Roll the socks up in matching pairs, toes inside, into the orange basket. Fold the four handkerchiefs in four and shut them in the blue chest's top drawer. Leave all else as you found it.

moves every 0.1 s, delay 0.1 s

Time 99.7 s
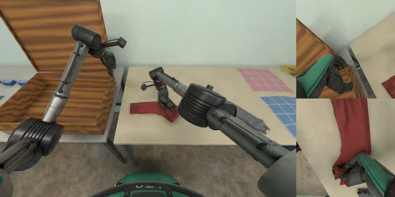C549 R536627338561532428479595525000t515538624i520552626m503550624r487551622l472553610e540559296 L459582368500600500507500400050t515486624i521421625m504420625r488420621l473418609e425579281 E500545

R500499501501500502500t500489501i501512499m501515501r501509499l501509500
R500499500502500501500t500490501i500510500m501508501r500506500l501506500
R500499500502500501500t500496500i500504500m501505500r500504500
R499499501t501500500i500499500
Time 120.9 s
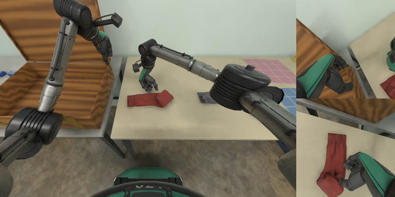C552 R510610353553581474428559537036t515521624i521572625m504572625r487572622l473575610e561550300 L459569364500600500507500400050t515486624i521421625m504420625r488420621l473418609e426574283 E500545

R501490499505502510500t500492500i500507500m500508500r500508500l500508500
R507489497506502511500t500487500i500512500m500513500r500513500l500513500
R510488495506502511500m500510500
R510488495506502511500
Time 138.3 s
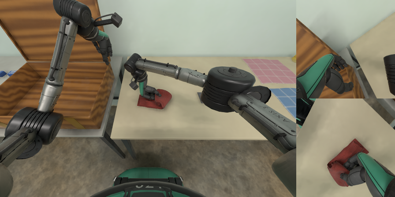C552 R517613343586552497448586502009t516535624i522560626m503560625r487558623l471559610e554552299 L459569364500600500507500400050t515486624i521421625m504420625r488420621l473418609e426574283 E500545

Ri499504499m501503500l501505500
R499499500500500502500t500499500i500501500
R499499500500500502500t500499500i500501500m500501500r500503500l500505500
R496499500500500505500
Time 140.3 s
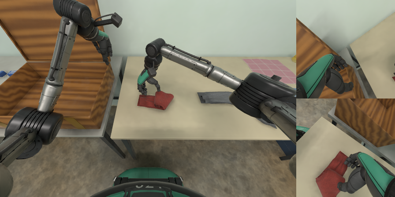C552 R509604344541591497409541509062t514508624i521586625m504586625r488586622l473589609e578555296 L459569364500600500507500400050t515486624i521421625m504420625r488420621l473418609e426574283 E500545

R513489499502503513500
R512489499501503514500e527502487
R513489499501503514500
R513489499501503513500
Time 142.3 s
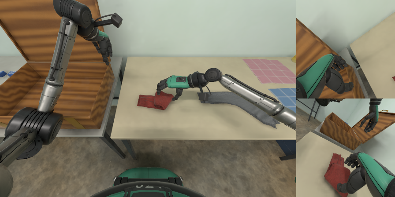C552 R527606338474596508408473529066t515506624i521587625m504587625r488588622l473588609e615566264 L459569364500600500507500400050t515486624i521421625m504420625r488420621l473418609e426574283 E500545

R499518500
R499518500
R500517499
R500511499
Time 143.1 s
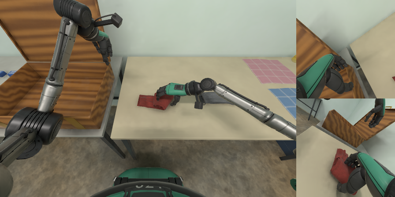C552 R527617337474596509408472529066t515506624i521587625m504587625r488588622l473588609e613570263 L459569364500600500507500400050t515486624i521421625m504420625r488420621l473418609e426574283 E500545

R500500500
hold
R500501500499500499500
R500502500
R500503500499500499500
R500503500500500498500
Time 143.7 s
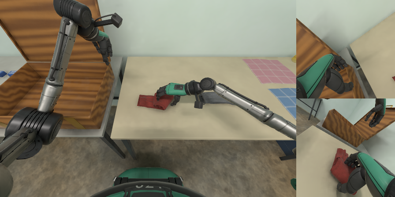C552 R527617337475596508408474530066t515506624i521587625m504587625r488588622l473588609e613570263 L459569364500600500507500400050t515486624i521421625m504420625r488420621l473418609e426574283 E500545

R500502501500500498500
R500501500
R500501500
hold
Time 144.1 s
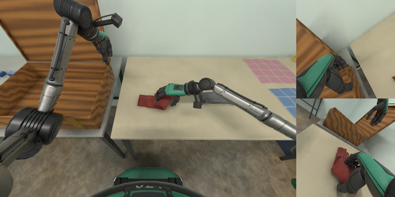C552 R527618338477597507408475530066t515506624i521587625m504587625r488588622l473588609e612570264 L459569364500600500507500400050t515486624i521421625m504420625r488420621l473418609e426574283 E500545

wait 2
R499500500t500507500i500494500m500494500r500494500l499497500
R498500500499500499500m500489500r500489500l499491500
R498500500t500506500i500494500m500495500r500495500
R498500501t500505500i500495500m500495500r500495500
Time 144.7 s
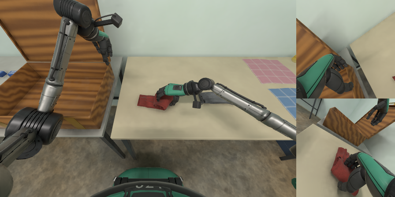C552 R526619338477597507408476530054t515512624i521582625m504580625r488580622l473580611e612570264 L459569364500600500507500400050t515486624i521421625m504420625r488420621l473418609e426574283 E500545

R498500501i500495500
R497500500t501500500i500500501m500499500r500496500l500499500
R497500500500500499500t501516498i500492499m500496499r500495500l500496500
Rt503531493i500484497m500491498r500495500l500495500
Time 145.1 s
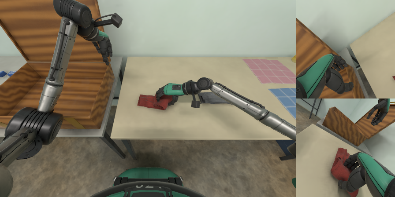C552 R526619338477597507408477530048t515515624i521578625m504578625r488577622l472579610e611570265 L459569364500600500507500400050t515486624i521421625m504420625r488420621l473418609e426574283 E500545

R498500500t503531491i500482496m500490498r500495500l500496500
R497500500500500499500t502523492i500485497m500490498r500493500l500494500
R497500501500500498500t502519492i500484496m500489498r500493500l500493500
R498500501499500497500t501514495i499486497r500494500l500493500
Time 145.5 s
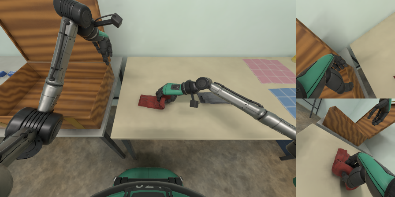C552 R525619338479597507407478530012t517541619i521566624m504569624r488570622l472573610e611570265 L459569364500600500507500400050t515486624i521421625m504420625r488420621l473418609e426574283 E500545

R498500501499500497500t501510496i499488497m500492499r500494500l500494500
R498500500499500497500t500505499i499491498m500495499r500495500l500495500
R498500500499500497500t500501500i500493499m500496500r500495500
R498500501499500497500t499499501i500495500l501498500
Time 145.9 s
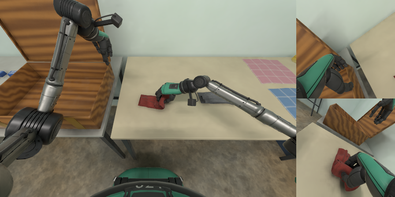C552 R524618338483598505406482530011t517539621i520565624m504565624r488563622l472563610e610570267 L459569364500600500507500400050t515486624i521421625m504420625r488420621l473418609e426574283 E500545

R498500501499500497500t499498501i500496500m500498500r500497499
R497500500499500498500t499498501i500497500r500497499l500498500
R498500500t499499501i500498500
Rt499499501i500499500r500498500
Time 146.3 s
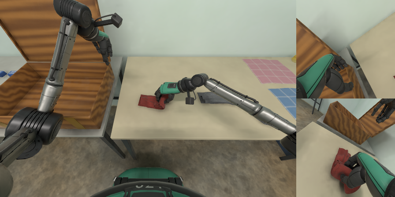C552 R523618339487599504406486530015t516533623i521563625m504563624r488560622l472561610e609570269 L459569364500600500507500400050t515486624i521421625m504420625r488420621l473418609e426574283 E500545

Rm500499501l500499500
Rr500498500
Rt500501500l500499500
R500501500r500499500
R500503500501500502500t499500500i501500500m500501500r500503500l500503500
R501504500501500504500t500499500i500501500m500502500r500505500l500506500
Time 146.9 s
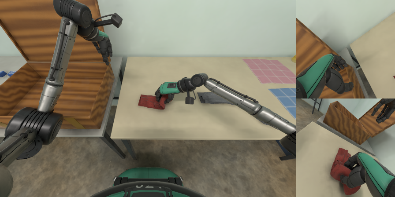C552 R523618339486599504406486530017t515530624i521563625m504562625r487559622l472560610e609570269 L459569364500600500507500400050t515486624i521421625m504420625r488420621l473418609e426574283 E500545

R501504500501500505500r500506500l500506500
R501503500501500504500i500501500m500502500r500505500
Ri500501500
hold
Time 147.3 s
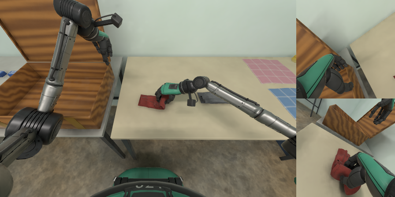C552 R523619339481598506407480530020t515529624i521564625m504564625r487565622l472566610e609571267 L459569364500600500507500400050t515486624i521421625m504420625r488420621l473418609e426574284 E500545

Ri500501500m501501501
hold
Rt500504500i500497500m500498501r500497500l500495500
Rt500505500i500496500m500496500r500495500l500494500
Rt500505500i500495500m500495500r500495500l501494500
Rt500506500i500495500m500495500r500495500l501493500
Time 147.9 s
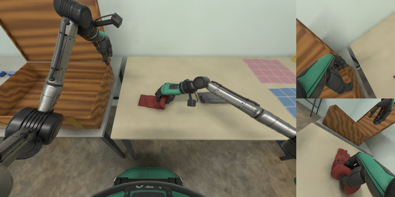C552 R523619339480598506407479530018t515530625i521563625m504563625r487563622l472562610e609571267 L459569364500600500507500400050t515486624i521421625m504420625r488420621l473418609e426574284 E500545

Rt500507500i500494500m500495500r500494500l500494500
Rt500502499i500493499m500494499r500494500l500494499
Ri500492499m500498499r500494499l500494499
R500502500t500508498i500496499m500498499r500495499l500498500
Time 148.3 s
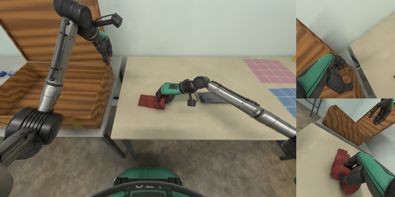C552 R523619339480598506407479530014t515531626i521561626m504560626r487558622l472555610e609571267 L459569364500600500507500400050t515486624i521421625m504420625r488420621l473418609e426574284 E500545

Rt502527492i499488495m500494497l500501500
R501502499t504542482i498480491m500489496
Rt506547473i498474487m501486494
hold
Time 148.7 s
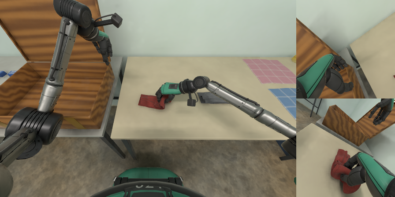C552 R523618339480598506407479530008t515535625i520559626m504559625r487555622l472553609e609571267 L459569364500600500507500400050t515486624i521421625m504420625r488420621l473418609e426574283 E500545

hold
Rt506543474r502492497
Ri498473487m500486493
Rt506544474r501493497l500499500
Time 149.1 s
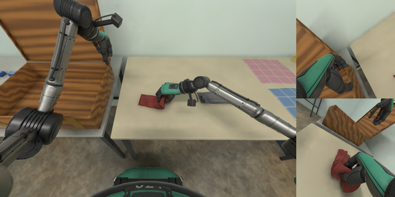C552 R523618339480598506407479530007t516537624i522559626m505559626r487554622l472553609e610571267 L459569364500600500507500400050t515486624i521421625m504420625r488420621l473418609e426574283 E500545

hold
R501502500
hold
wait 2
R503499499498500496500
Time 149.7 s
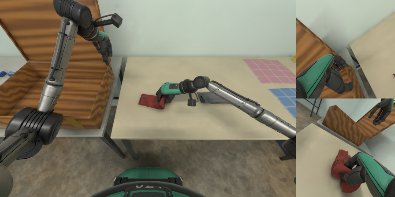C552 R523618339480598506407479530006t516537624i521559626m504558625r487553622l472552609e610571267 L459569364500600500507500400050t515486624i521421625m504420625r488420621l473418609e426574283 E500545

R506497498497500493500
R509497498497500492500
R511498499498500493500
R512498499498499494500
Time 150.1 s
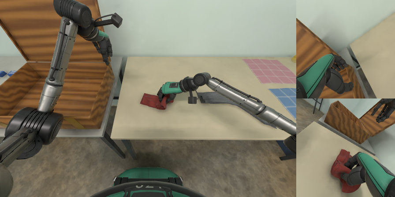C552 R526617338489599503405489530006t516537624i521559626m504558625r487552621l472552609e610569268 L459569364500600500507500400050t515486624i521421625m504420625r488420621l473418609e426574283 E500545

R512498499498499494500r501495498
R512499498498499494500
R511499498498499494500
R511498498498499494500
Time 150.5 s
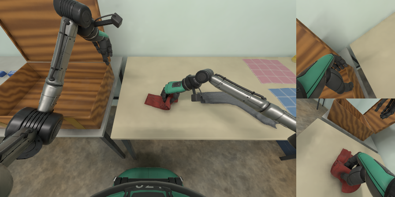C552 R531617337498600501404498529006t516537624i521559626m504558625r488551621l472552609e611567269 L459569364500600500507500400050t515486624i521421625m504420625r488420621l473418609e426574283 E500545

R510498499498498494500
R503496499497498492500
R495492501497498489500m501487494
R491489501497498487500
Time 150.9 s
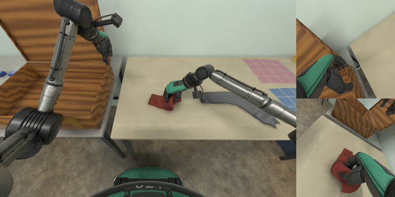C552 R535616337506600498404507527006t517537624i521559626m504558625r488551621l472552609e611565271 L459569364500600500507500400050t515486624i521421625m504420625r488420621l473418609e426574283 E500545

R491489501497498486500
R492489501496498486500i499472487
R492490501496497486500
R491490501497497487500
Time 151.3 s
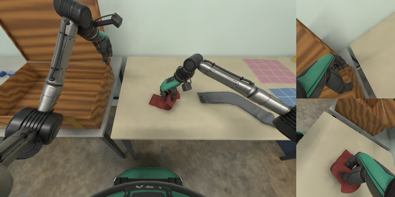C552 R532612337526596494406526523006t517537624i520559626m503557625r488550621l472552609e604562280 L459569364500600500507500400050t515486624i521421625m504420625r488420621l473418609e426574283 E500545

R490491501497498487500r500496498
R489493501497498487500
R488495501497497487500
R488497502498497488500r501497499
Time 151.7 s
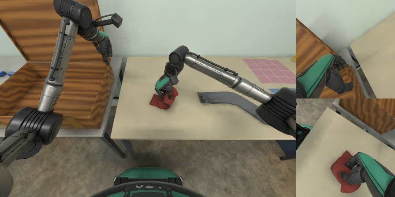C552 R529608337546588491413547517005t518538624i520560626m503557625r487549620l472552609e594560288 L459569364500600500507500400050t515486624i521421625m504420625r488420621l473418609e426574283 E500545

R488497502498498488500
R488497501498498487500
R488497501498497487500
R488497501498497488500
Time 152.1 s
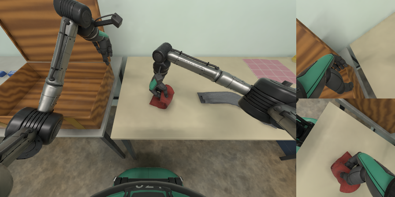C552 R524606338562578490423563513005t518538624i520560626m503557625r488549620l472552609e583557294 L459569364500600500507500400050t515486624i521421625m504420625r488420621l473418609e426574283 E500545

R489497501498498489500
R493499500499499493500
R497499500
hold
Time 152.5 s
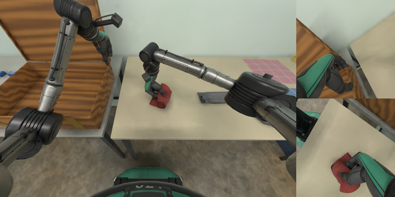C552 R521605339571569490431572509005t519538624i520560626m503557625r488549620l472552609e573555298 L459569364500600500507500400050t515486624i521421625m504420625r488420621l473418609e426574283 E500545

hold
R495502501499501494500
R490505503498502489500
R487505504498503487500
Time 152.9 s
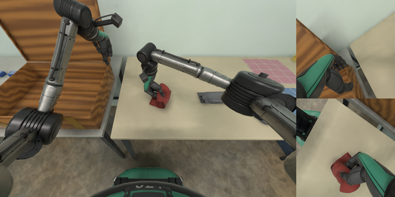C552 R520605339573567489433574509005t519538624i520560626m503557625r488549620l472552609e570554298 L459569364500600500507500400050t515486624i521421625m504420625r488420621l473418609e426574283 E500545

R488504504498503488500
R489504504498503488500
R490505503498503488500e459490499
R491506502499502490500e466490498
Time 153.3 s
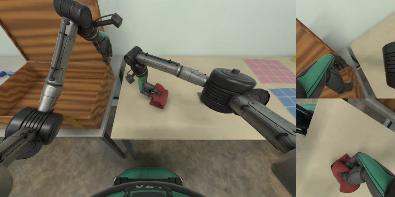C552 R515607341584551483450586509005t519538624i520560626m503556625r488548620l472552609e554553299 L459569364500600500507500400050t515486624i521421625m504420625r488420621l473418609e426574283 E500545

R494505502500502493500r500497499e474494497
R496507502500502495500
R496507502500501496500
R496508501499501496500
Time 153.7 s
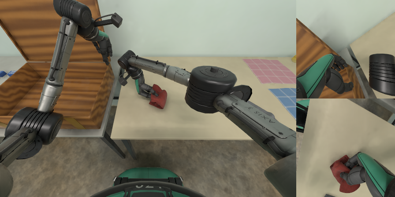C552 R513609341588542480459591509005t519538624i520560626m503556625r488548620l472552609e542550298 L459569364500600500507500400050t515486624i521421625m504420625r488420621l473418609e426574283 E500545

R496507501499501496500
R497504500500501497500r501498499
hold
hold
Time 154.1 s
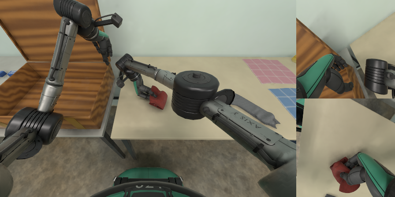C552 R512612342590537478464593509005t519538624i520560626m503556625r488548620l472552609e532551294 L459569364500600500507500400050t515486624i521421625m504420625r488420621l473418609e426574283 E500545

Rr500497499
Rt503542475r500498499
R500499500500500501500t501532484i500479491m501493497r500503500l500504501
R500499500500500502500t498508496i501495497m501503500r500509500l499508501
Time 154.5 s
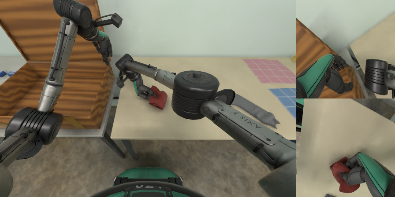C552 R511612342590538478464593509005t519538624i520560626m503556625r488548620l472553609e532551294 L459569364500600500507500400050t515486624i521421625m504420625r488420621l473418609e426574283 E500545

R500499500501500503500t496491500i501506499m500510501r500519501l500514500
R499500500501500504500t496489500i500507499m500510500r500516501l500510499
R500500500501500504500t496489500i500507499m500508500r500511501l501507499
R500499500501500503500t498493500m500503500r500504500l501505500
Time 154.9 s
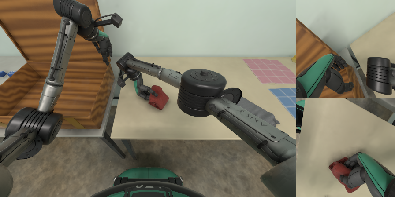C552 R511612342588542478459591510023t516528624i521566625m504567625r488566621l472566609e536551296 L459569364500600500507500400050t515486624i521421625m504420625r488420621l473418609e426574283 E500545

R499499500501500503500t500498500i500501500r500501500
R499499501501500504500t501499500i500501501m500501500r500501500l500504500
R495500501501500507500
R492500502502500510500r500501500
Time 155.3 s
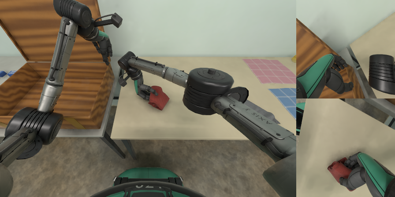C552 R511612342586547479454588511030t515524624i521569626m504569625r488569621l472571609e541551297 L459569364500600500507500400050t515486624i521421625m504420625r488420621l473418609e426574283 E500545

R490500502503500511500
R491500502503500512500
R491500502503500512500
R491499503503500511500t500497500i500502500m500502500r500503500l500503500e516498503
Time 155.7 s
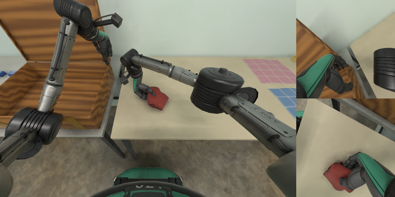C552 R507613343578560481442580514031t515524624i521570626m504570625r488570621l472572609e547552298 L459569364500600500507500400050t515486624i521421625m504420625r488420621l473418609e426574283 E500545

R492494502503500511500t500493500i500507500m500507500r500507500l500507500e518495504
R495490501503500512500m500506500
R496488501503501512500
R497488501502501512500
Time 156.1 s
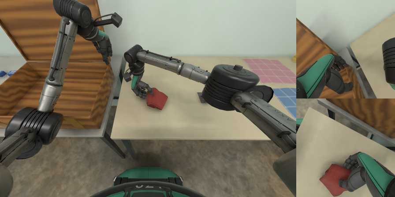C552 R503611344565574485428567518043t515518624i521576626m504576625r488576622l472578609e555551300 L459569364500600500507500400050t515486624i521421625m504420625r488420621l473418609e426574283 E500545

R496487501502500511500
R497488500503500511500t500498500i500502500m500502500r500502500l500502500
R503488499503500513500t500493500i500507500m500508500r500508500l500508500
R511488497503500514500t500487500i500512500m500513500r500513500l500512499
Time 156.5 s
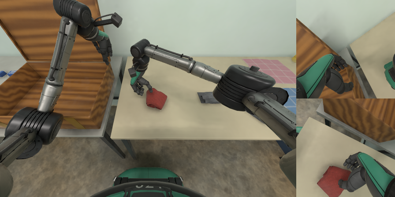C552 R501606344551585488418553520046t515516624i521578626m504578625r488578622l472580609e564551300 L459569364500600500507500400050t515486624i521421625m504420625r488420621l473418609e426574283 E500545

R515488497503500515500t500485500i500514500m500514500r500514500l500513498
R515488496503500515500t500490500
R514488497503500515500
R514488497503501514500
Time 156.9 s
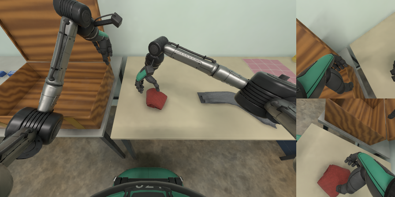C552 R505602343534594492409535522075t515502624i521592626m504592625r487592622l472595607e580554296 L459569364500600500507500400050t515486624i521421625m504420625r488420621l473418609e426574283 E500545

R514488496504501514500r500501500
R514488496504500514500
R514489496503500515500
R514490497503500514500
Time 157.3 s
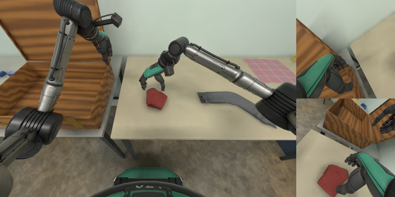C552 R511596342511599498403511523078t515500624i521593626m504593625r487594622l472595607e593557289 L459569364500600500507500400050t515486624i521421625m504420625r488420621l473418609e426574283 E500545

R509494498502500508500
hold
R499499500
hold
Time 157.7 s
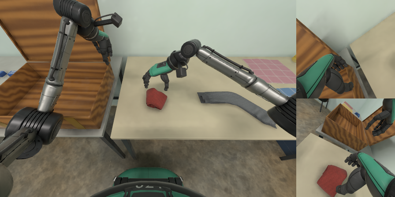C552 R513594341501600501403500524078t515500624i521593626m504593625r487594622l472595607e600559284 L459569364500600500507500400050t515486624i521421625m504420625r488420621l473418609e426574283 E500545

R500500500500500501500t500503500i500499500m500497500r500497500l500498501
R499505499501498506500t500505500i500494500m500495500r500495500l501496502e505503495
R498509499502497511500t500505500i500491500m500495500r500495500
R498512499502496513500t500505500i500497500m500495500r500495500l500496501
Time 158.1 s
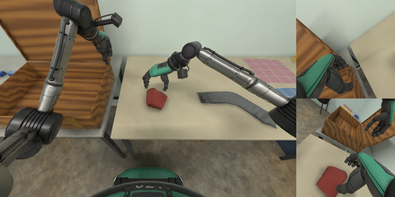C552 R513595341495600501402495522070t515504624i521589626m504589625r487590622l472592608e601559284 L459569364500600500507500400050t515486624i521421625m504420625r488420621l473418609e426574283 E500545

R497511500502496513500t500505500i500497500m500496500r500495500l500495501
R497511500502496513500t500505500i500499500m500499500r500497500
R497511499502495513500t501515499i499493499m500496499
R497512499502495513500t500501500i500499500m500499500
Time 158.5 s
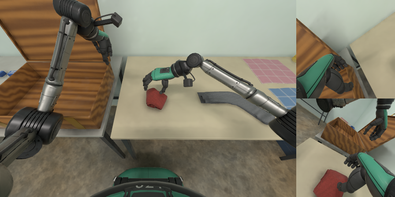C552 R511600341476597503404476515060t515510624i521585626m504585625r488585622l473587609e603565279 L459569364500600500507500400050t515486624i521421625m504420625r488420621l473418609e426574283 E500545

R497513499502496512500t500496500i500501500
R498516499502498508500
R499519499501499505500
R500521499500500503500t500499500
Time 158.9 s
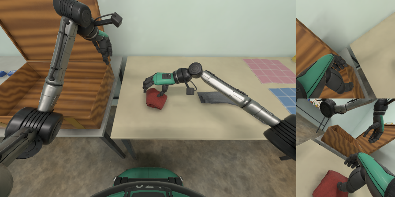C552 R509606341462592504408462510060t515510624i521584626m504584625r488585622l473586609e602571274 L459569364500600500507500400050t515486624i521421625m504420625r488420621l473418609e426574283 E500545

R501519500500500502500
R500512500
hold
hold
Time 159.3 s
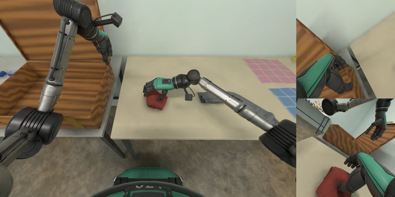C552 R509612341459591504409459509060t515509624i521584626m504584625r488585622l473586609e600575273 L459569364500600500507500400050t515486624i521421625m504420625r488420621l473418609e426574283 E500545

hold
hold
R501502500
R501504500
R500504499
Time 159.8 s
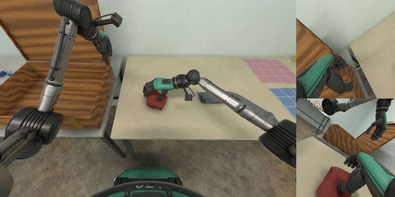C552 R509612341459591504409459509060t515509624i521584626m504584625r488585622l473586609e600575272 L459569364500600500507500400050t515486624i521421625m504420625r488420621l473418609e426574283 E500545

R500504499
R500505500
R501505500t499499500
R501506499
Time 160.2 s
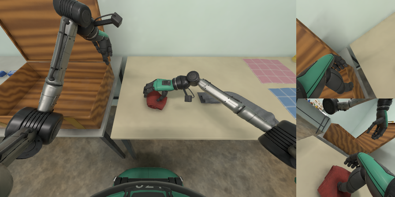C552 R509614341459591504409459509059t515510624i521584626m504584625r488585622l473586609e600576272 L459569364500600500507500400050t515486624i521421625m504420625r488420621l473418609e426574283 E500545

R501506499
R500500500
Rt500496501
hold
